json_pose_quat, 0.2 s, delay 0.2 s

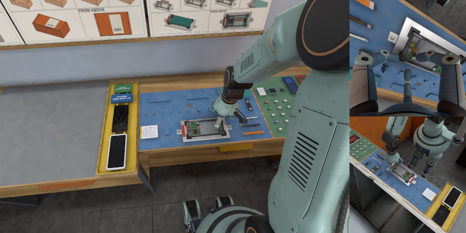R 391 -33 870, 0 0 -100, 7 100 0, 40, tips 0 -28 134, 25 14 136, -24 14 136. Base. Camera 42 203 1488, 53 -6 -85, -10 -99 0
{"arm": {"position": [0.391, -0.033, 0.870], "rotation": [0.000, 0.035, 0.999, -0.001], "gripper": 0.040, "thumb": [0.000, -0.028, 0.134], "index": [0.025, 0.014, 0.136], "middle": [-0.024, 0.014, 0.136]}, "base": [0.000, 0.000, 0.000]}

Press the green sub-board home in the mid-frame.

{"arm": {"position": [0.392, -0.037, 0.871], "rotation": [0.003, 0.100, 0.995, -0.005], "gripper": 0.077, "thumb": [0.000, -0.047, 0.146], "index": [0.040, 0.023, 0.147], "middle": [-0.040, 0.023, 0.147]}}
